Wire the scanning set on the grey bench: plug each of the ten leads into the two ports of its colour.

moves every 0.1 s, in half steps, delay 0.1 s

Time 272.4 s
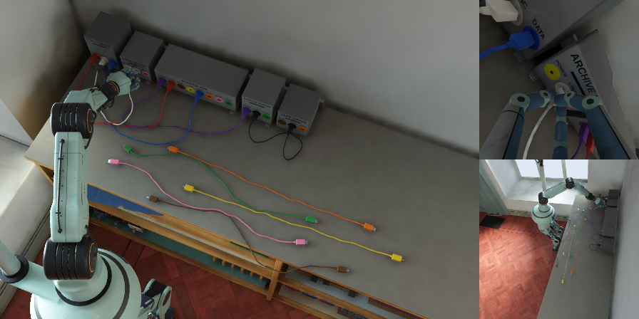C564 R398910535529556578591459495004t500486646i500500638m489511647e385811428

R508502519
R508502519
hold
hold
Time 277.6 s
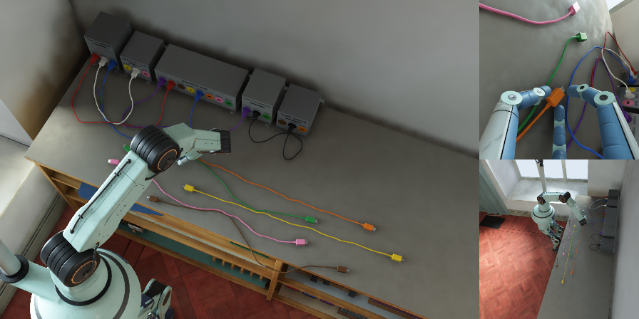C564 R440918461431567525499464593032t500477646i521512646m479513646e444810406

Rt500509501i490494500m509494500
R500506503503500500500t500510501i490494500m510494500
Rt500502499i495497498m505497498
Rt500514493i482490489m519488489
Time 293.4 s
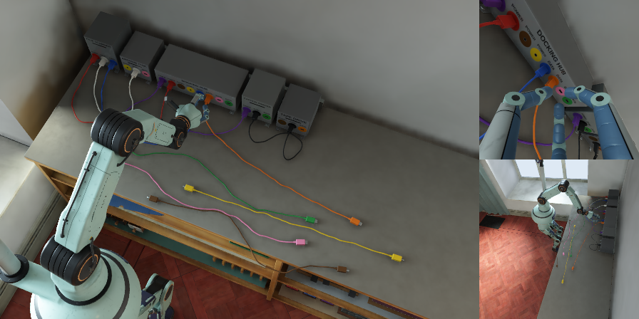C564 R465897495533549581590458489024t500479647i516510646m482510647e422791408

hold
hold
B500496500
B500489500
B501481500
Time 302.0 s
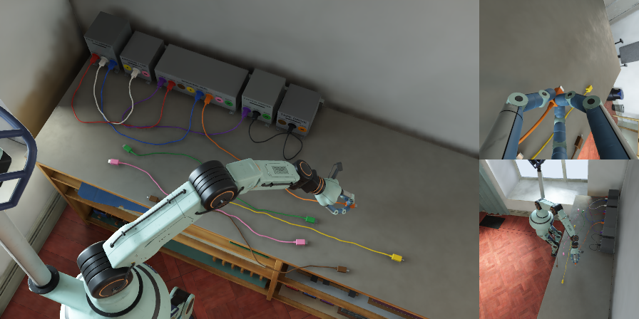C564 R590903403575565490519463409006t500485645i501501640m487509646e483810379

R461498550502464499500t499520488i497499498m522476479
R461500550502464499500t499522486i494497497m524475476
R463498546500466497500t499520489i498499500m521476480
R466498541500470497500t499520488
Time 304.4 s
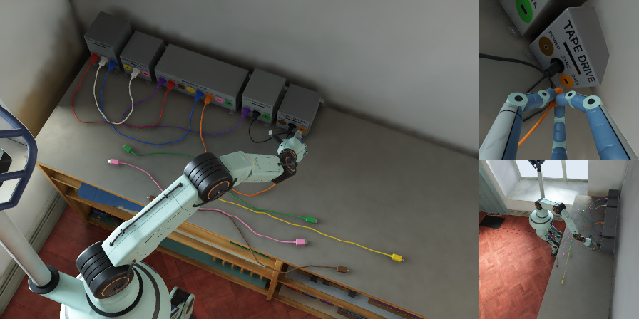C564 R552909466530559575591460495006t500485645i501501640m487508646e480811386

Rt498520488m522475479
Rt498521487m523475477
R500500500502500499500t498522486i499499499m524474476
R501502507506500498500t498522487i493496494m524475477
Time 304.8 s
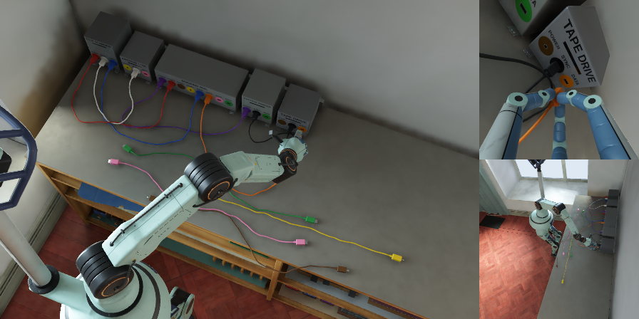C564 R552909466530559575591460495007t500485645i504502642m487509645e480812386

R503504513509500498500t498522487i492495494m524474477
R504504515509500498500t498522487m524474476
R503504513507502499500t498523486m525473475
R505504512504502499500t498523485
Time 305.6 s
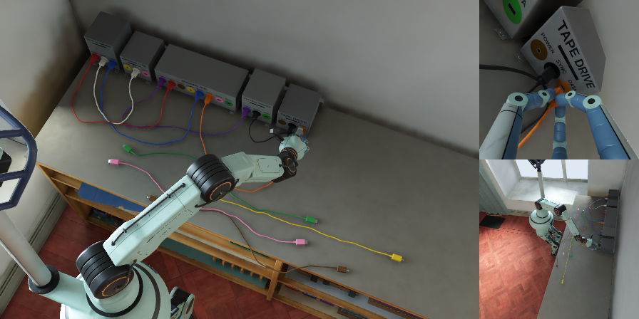C564 R554910471532553579591458492005t500485645i501501639m488510646e481817387

R504504502t500518490i490494492m523484483
R500500503
R497496505
R499498508
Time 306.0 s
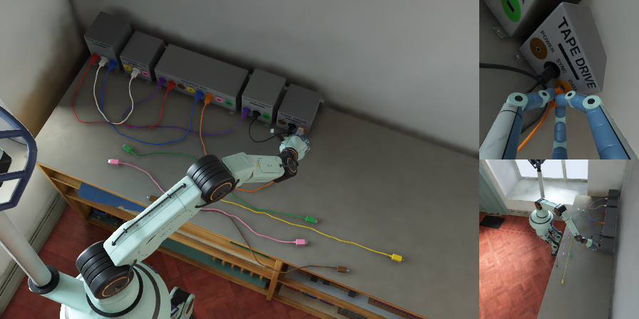C564 R554910471532553578591458492005t500485645i501501639m488510646e481818387

R505500509t500521489i487492490m526482480
R506502511t500523486i485491487m529480476
R506502513t500526484i482489484m532479473
R505504519
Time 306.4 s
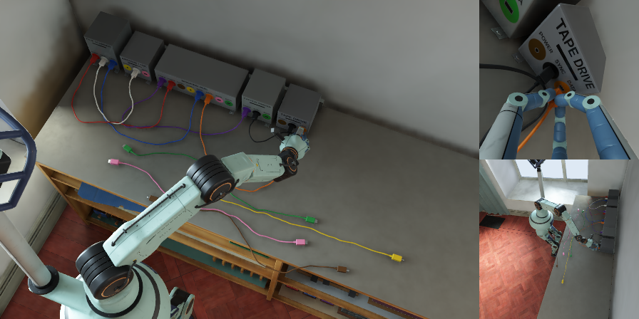C564 R554910471532553578591459491005t500485645i500500638m487509645e481818387

R506504521
R508504522i483490485
R509504526
R510504531
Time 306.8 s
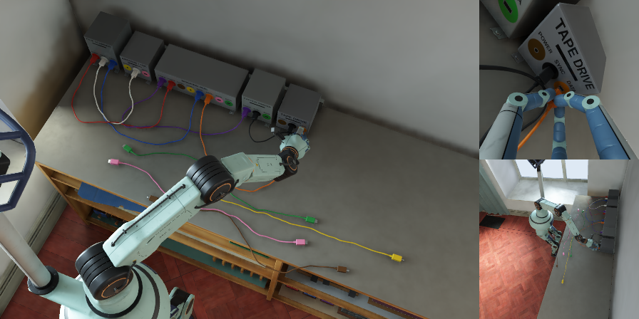C564 R555910471532554578591459492005t500485645i500500638m487508645e481819388

R510506531
Rt500518489i496496498m519484483
Rt500512493i505502508m510487490
Rt500492505i521512521m488499508
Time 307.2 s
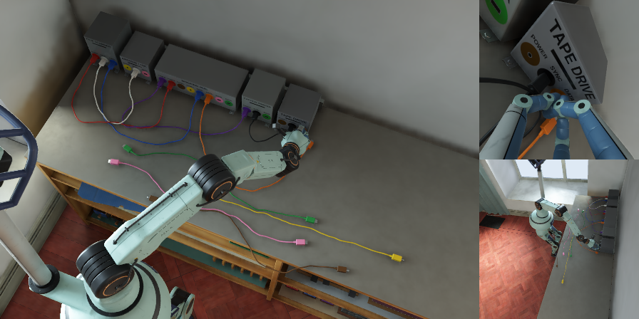C564 R556911476532553578591458492004t500496641i485491625m505505637e481821389

Rt500491506i524514518m486505509
Rt500491505i524514517
Rt500493503m489502506
R500500503t500495500m491500504
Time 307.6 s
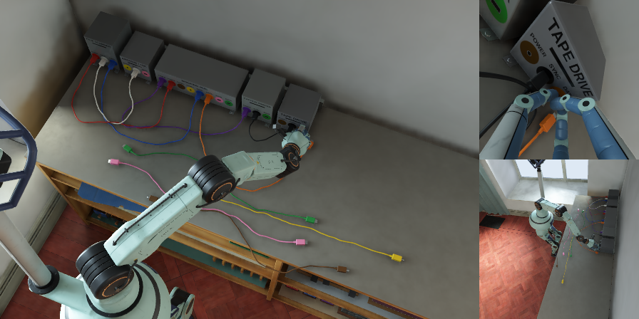C564 R556910475532553579591458492003t500489647i494497636m495509644e481821389

Rt500498498i514508509m493498503
Rt500500497m495497501
Rt500502498i507504504m500498500
Ri508504504m502499499
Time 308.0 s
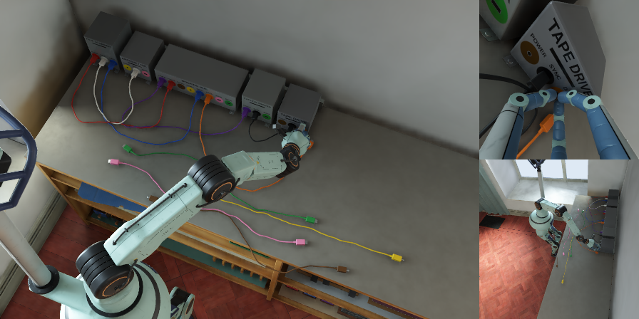C564 R556910475532553579591458492006t500487644i504503644m486507648e481821389

Rt500502500i509504505
R500500503t500501501i510505505
Rt500491502i519510504m494504499
R498496494t500486502i526513503m490506499
R493490485t500487502i528514504m491505500
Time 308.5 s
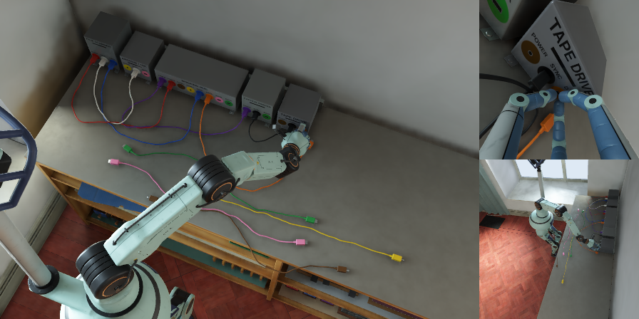C564 R556911475532553578591459492012t500485645i508505644m486508646e481821389

R486484470498502501500t500490502i525514504
R480478454494504502500t500494501i519511503
R479468440490510503500i506504501
R481458430487514506500t500501500i491496500
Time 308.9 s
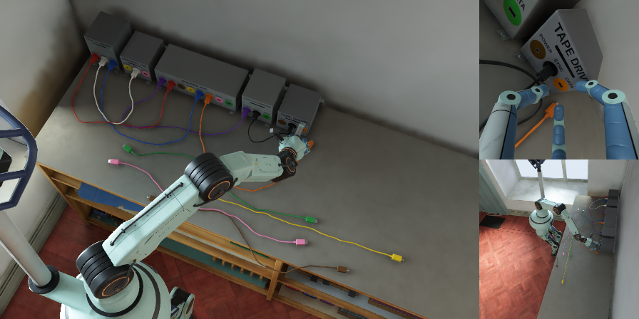C564 R553907467533555576591459490045t500473647i535519648m479512647e480813386

R492466424484516508500t500503500i487493499
R507484427484516508500i489494499
R517512455487512506500
R518536490493508504500
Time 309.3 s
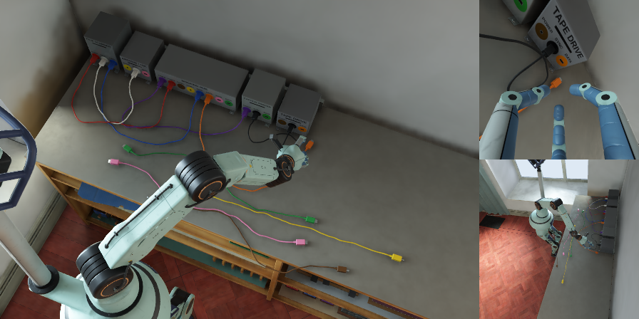C564 R553902451538565566591462484035t500475647i523513647m479512647e476799381

R512536508
R508524509498502501500
R504510505
hold
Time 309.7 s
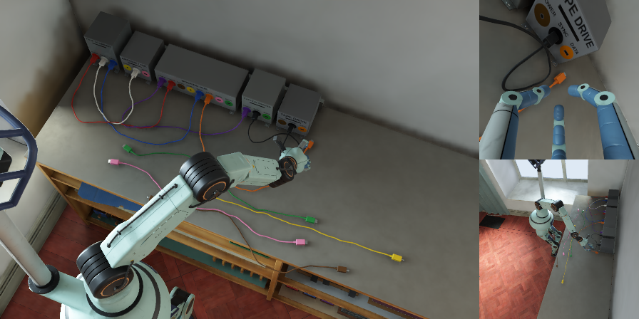C564 R555908452539567563591463483033t500475647i522513647m479512647e478804382

hold
hold
R513506515500502500500
R524512532500504500500
R530520543500506500500
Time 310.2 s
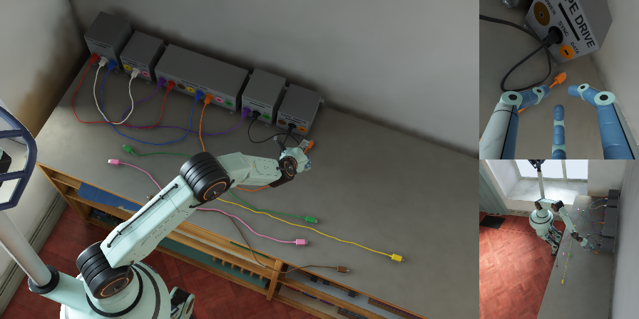C564 R556909453539567563591463482033t500475647i522512647m479512647e478805383

R531520544
R526522538500504500500
R520524530
R509526521500502497500
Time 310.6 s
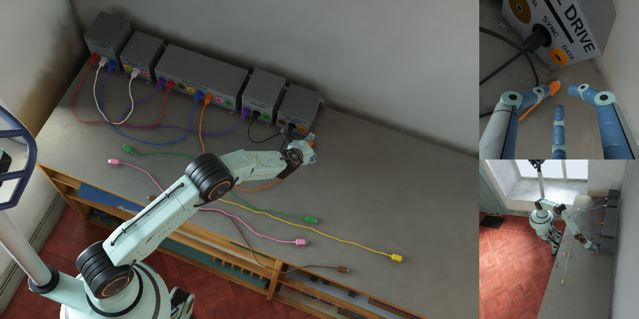C564 R562913462541567561591463479033t500475647i522512647m479512647e481816387

R505526512
R501520507
R498514504
hold
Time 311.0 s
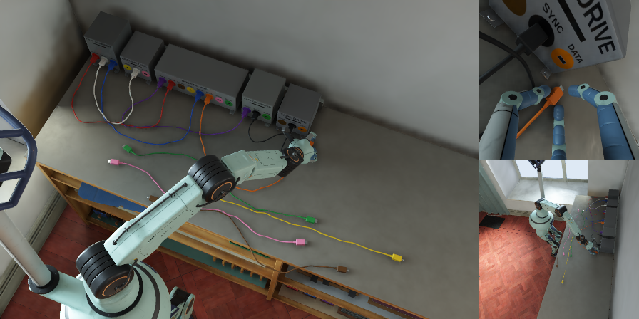C564 R563918465542567561590462479033t500476647i522512647m479512647e481822389

hold
hold
Rt500510501i489494500m510494500
hold
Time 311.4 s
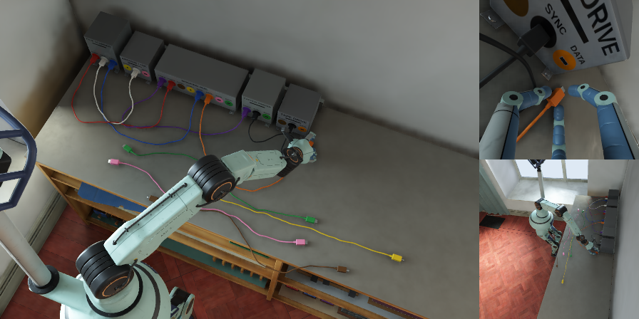C564 R563919466542567561590462479031t500478646i521512647m479512647e481822389

R503504500t500503499i495497498m505497498
Rt500513494i484491491m517490491
Rt500521489i477487485m526484483
Rt500522489i478487486m526483483
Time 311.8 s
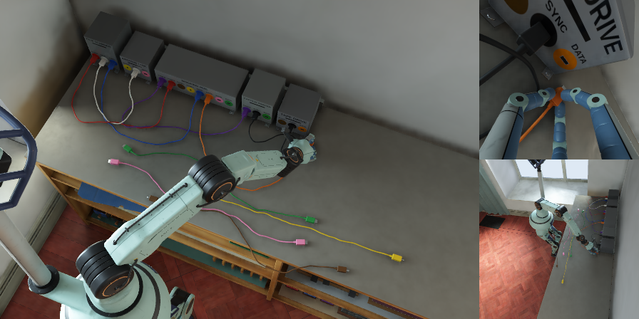C564 R563919466542567561590462479010t500485646i506504642m488511646e481823389

Rt500518490i487492491m522483485
Rt500517491i490493493
Ri489493493
Rt500518490i489493492m523483483
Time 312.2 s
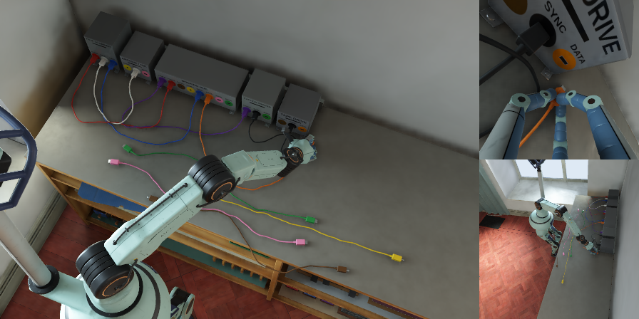C564 R564919466543567561590462478007t500487646i503502641m487511647e481822389

Rm523483484
Rt500517491i490494493m522484485
R499498498t500524485i483490486m530479476
R496492495t500528482i478487481m534476470
R495480488t500528481i478487480m534476469
R493466482500498500500
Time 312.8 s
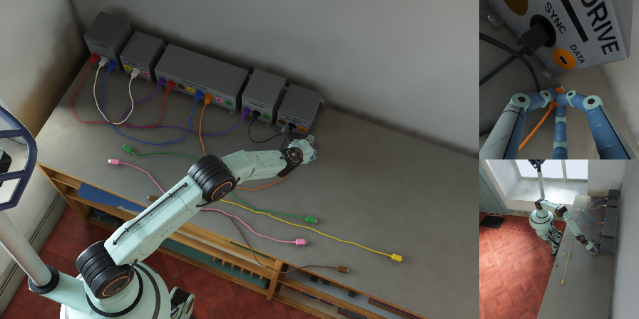C564 R563918465543567561590462478005t500487646i502501640m488511647e481821389

R488450473504492499500
R482438463506482498500
R467444470509476495500
R441464491510474497500i481489483m535477469
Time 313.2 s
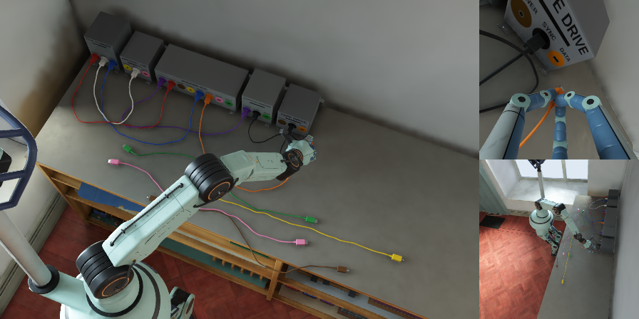C564 R561908460539565565591462483004t500487646i500501639m487511647e480811385

R444494517507478496500
R472520536506486498500i483490486
R498534535
R505526525
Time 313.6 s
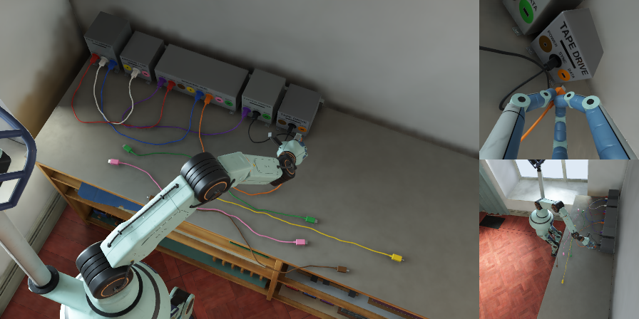C564 R551905462531559574591460494005t500487646i499500637m487511647e479807384

R505512512500498500500
R501504504
hold
Rt500529481i484490488m535476469
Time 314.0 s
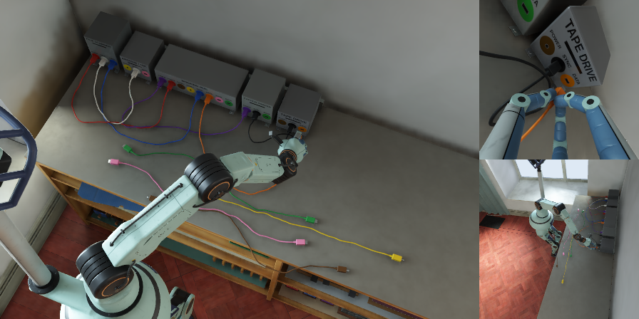C564 R552909466530559575592460496005t500487646i499500637m487511647e480812386

hold
R501498504500502500500
R502498512497506503500
R501498517495508504500
R504498517495508504500
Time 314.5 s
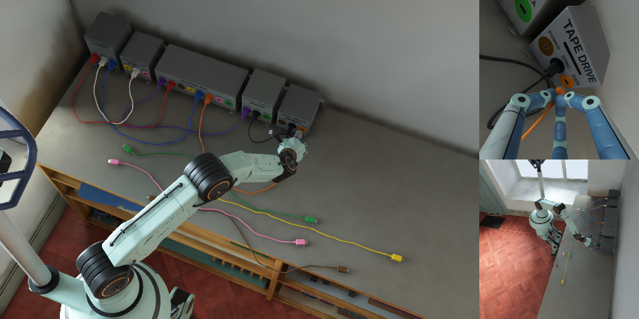C564 R552909467530560574592461494005t500487646i499500638m487510647e480812386

R504500515497506503500
R505500512
R504502507
R504502505
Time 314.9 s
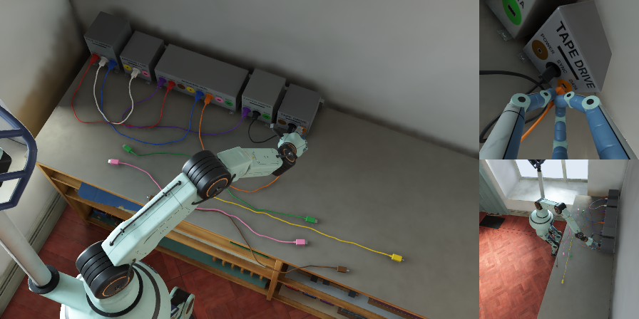C564 R553909470532562571592462491005t500487646i499500638m487510647e479813388

R505504503
R504504502
R501502502
R500498503
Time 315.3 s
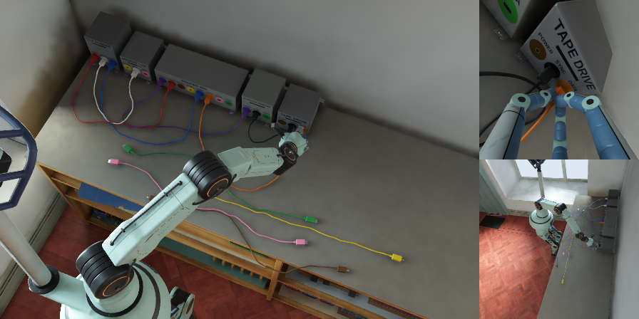C564 R554910471532562571592462491005t500487646i499500637m487510647e479815388

R499498506t500529480i485491489m535476468
R501498507
R502500506
hold
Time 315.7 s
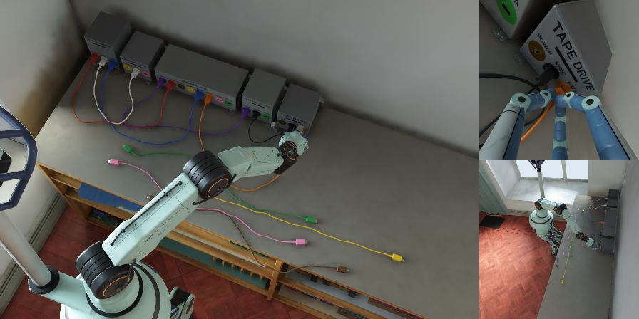C564 R554909471532562571592462491005t500487646i499500637m487510647e479815389

hold
R504502507
R503502510
R503502513i486491491m536476467
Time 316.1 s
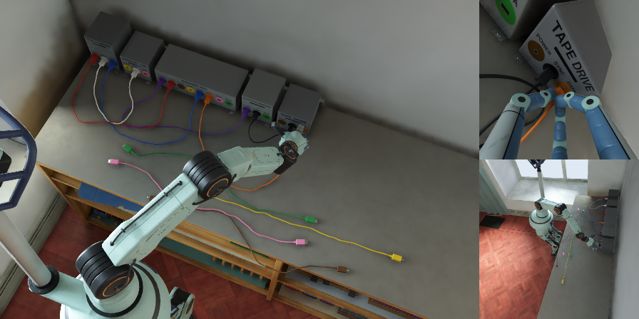C564 R554910472532562571592462491005t500487646i499500637m487510647e479815389

R506502516
R507502518
R506502521
R505502519
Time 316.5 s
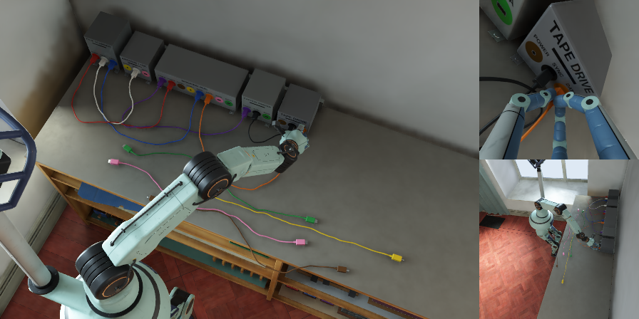C564 R555910473532563571592462491005t500486646i499499637m487510647e479816389

R506502521t500529481i483490486m536478469
R506504521502500499500
hold
hold
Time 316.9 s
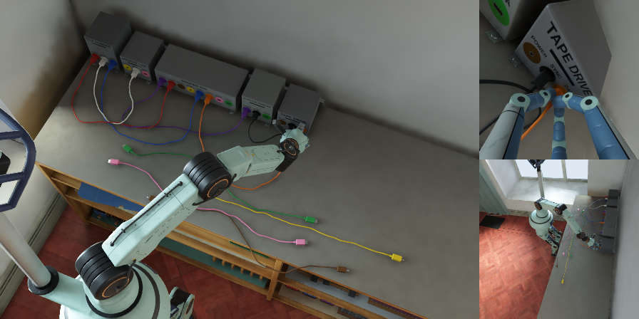C564 R555909473533563571592462491007t500486647i497498636m486509647e479817390

R504502507t500523487i488493491m529483479
R502500499t500508496i496498497m511494494
R502500499t500499500i501500500m499500500
R500498500t500497500i502501500m498501500
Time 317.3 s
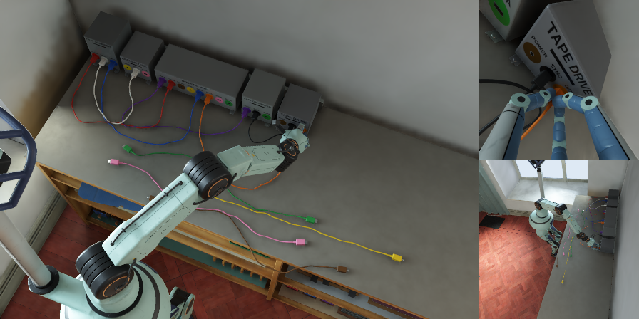C564 R555909473533563571592462491007t500485647i497498637m485509648e479816389

R499490496t500496500i504503501m496502500
R497478490t500495500i512507506m497501499
R488460473500502500500i514508508
R482450456500508500500t500496499i515509507m498501499
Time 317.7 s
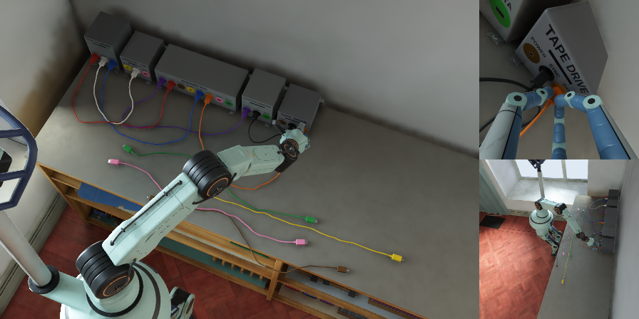C564 R554907472533562571592462491013t500480647i502501639m482511648e479814389

R481454446498518501500t500497499i512507504m498501499
R482470443498528501500i509505503
R483484444498534501500
R487494446498534501500
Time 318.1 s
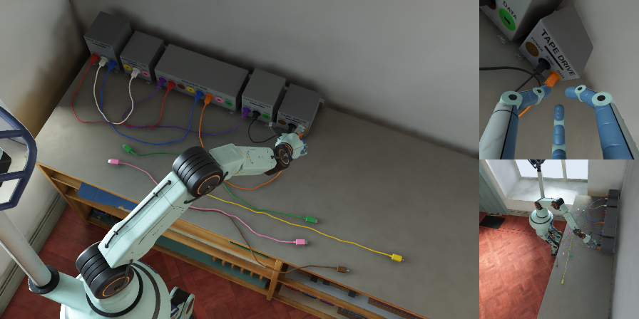C564 R551898461542562567590462479030t500476646i518511646m480512646e473799384

R489500449500532503500
R491502451500530503500
R491502448497530503500
R491502448498532501500
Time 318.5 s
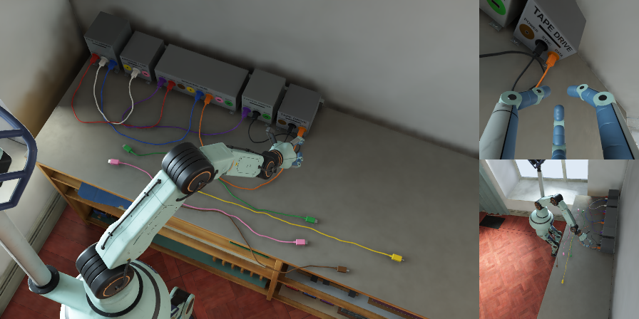C564 R549897449555563555583463458032t500476646i520512647m479512646e468792383

R490504446498534501500
R492502442498536501500
R492502439500536503500
R492504439500538503500
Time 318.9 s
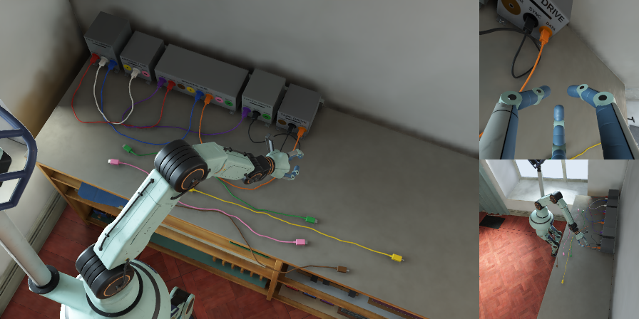C564 R547898437566564539571463440032t500476646i520512647m479512646e464787383

R492504439498538501500
R491504438498538501500
R491504438498538501500
R493504438498538501500
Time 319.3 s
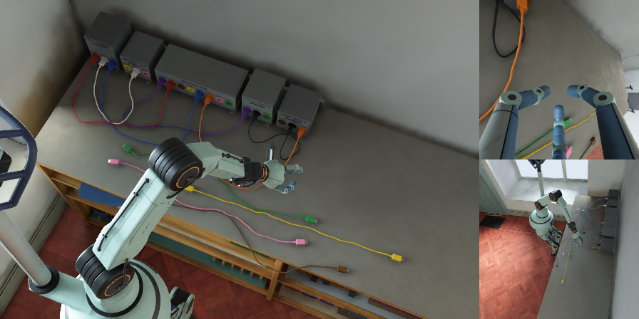C564 R545898423573565520553464423032t500476646i521512647m479512646e461785383

R495506440498538501500
R496510441498538501500
R499518442498538501500
R505526447498538501500
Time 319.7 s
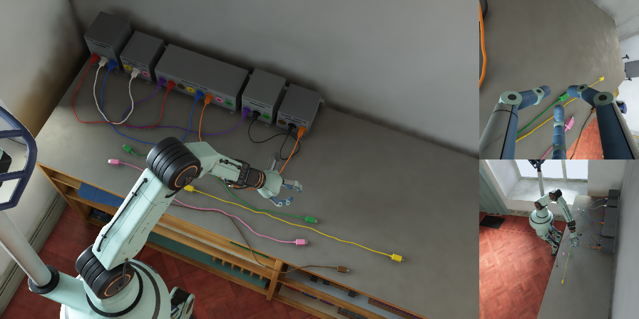C564 R544900409575566498530463412032t500476646i521512647m479512646e461784383

R514538457498532501500
R520548471498524501500
R517540483500516500500
R512526493
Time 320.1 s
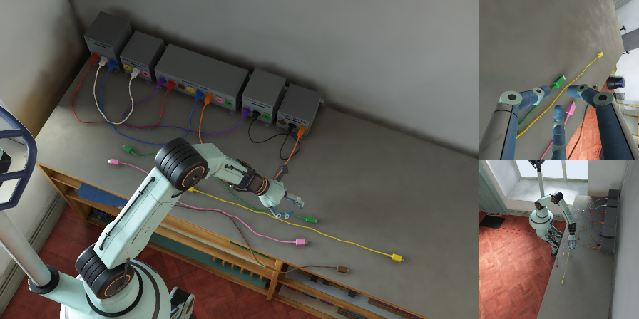C564 R546907399572567481510463408032t500476646i521512647m479512646e465791385

hold
hold
R500500500
hold
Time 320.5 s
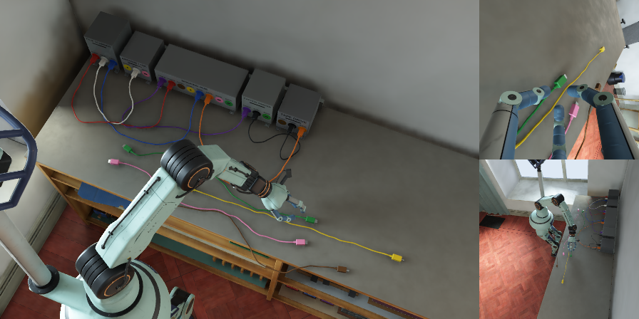C564 R548911398571567478506463407032t500476646i521512647m479512646e467794386

R504502499
R521502494
R540504485500498500500
R550512482
R547522482500498503500
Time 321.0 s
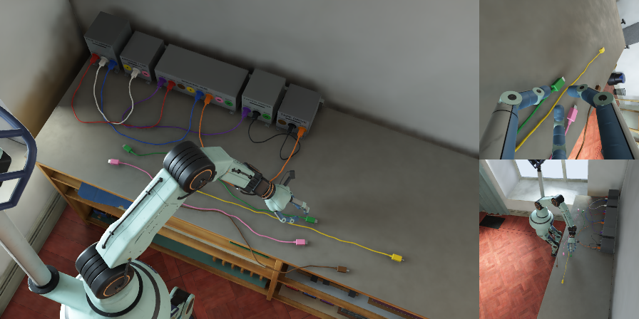C564 R552911397571567479507463407032t500476646i521512647m479512646e470795385

R531528490
R515528496500498500500
R504524499
R502516499
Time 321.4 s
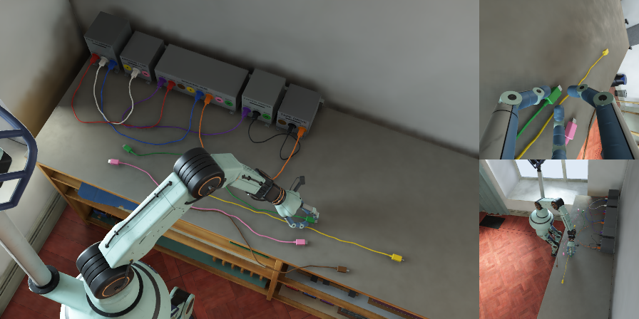C564 R559917394571568479508463408032t500476646i521512647m479512646e475801384

R500508500
R500504500t500499501
Rm499500501
Rt500504501i494497500m504497501
Rt500511501i490494500m509494501
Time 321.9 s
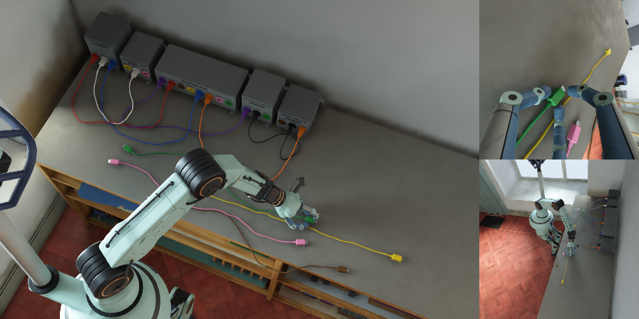C564 R559919394571567480508463407031t500477646i521512647m480513646e476802384

Rt500504500i497498499m503497499
Rt500509496i488493494m511492494
Rt500518491i478487486m523485486
Rt500522488i474485483m527483482
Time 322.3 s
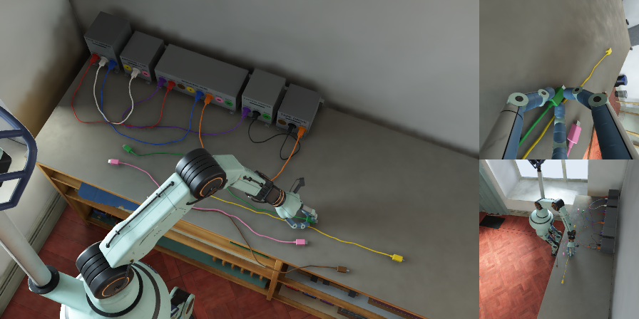C564 R559919394571567480509463408016t500484646i512507645m485510646e476803384

Rt500515492i488493493m518486488
hold
Rt500516491i489494493m521484485
Rt500518490i487493491m523483483
Rt500520489i485492489m525482481
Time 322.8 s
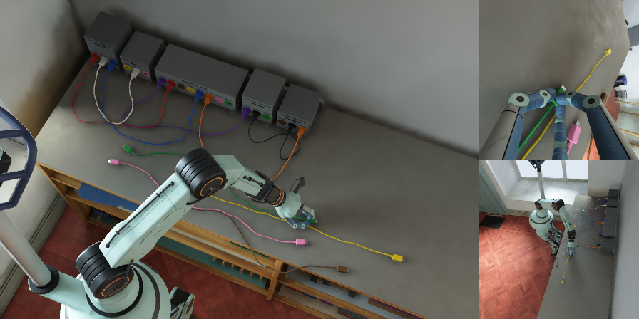C564 R560919394571567480509463408007t500486646i503501641m487511646e476803384

R500500500t500525485i480489484m531479475
R500494500t500526483i478488481m533478472
R500484500t500527483m533477471
R498468501500496500500t500525484i482489485m531479474
R495452507502490499500t500519489i489493492m525482482
